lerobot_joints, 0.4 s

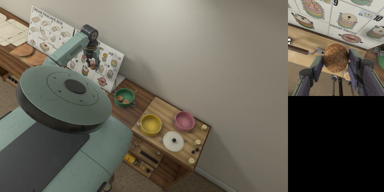R joints -96 110 73 94 69 104 -23, 574 348 200, 0 1 -100, 33 -95 -1, 44. Torso joints 553. Base. Camera -34 -275 1037, 57 21 -79, 52 -84 15
{"j1.pos": -95.7, "j2.pos": 109.9, "j3.pos": 73.1, "j4.pos": 94.0, "j5.pos": 68.9, "j6.pos": 104.4, "j7.pos": -22.9, "grip.pos": 37, "t1.pos": 552.7, "forward.pos": 0.0, "left.pos": 0.0, "turn_left.pos": 0.0}

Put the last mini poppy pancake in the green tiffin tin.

{"j1.pos": -91.0, "j2.pos": 111.9, "j3.pos": 69.7, "j4.pos": 102.6, "j5.pos": 63.5, "j6.pos": 103.2, "j7.pos": -32.3, "grip.pos": 36, "t1.pos": 552.4, "forward.pos": 0.0, "left.pos": 0.0, "turn_left.pos": 0.0}
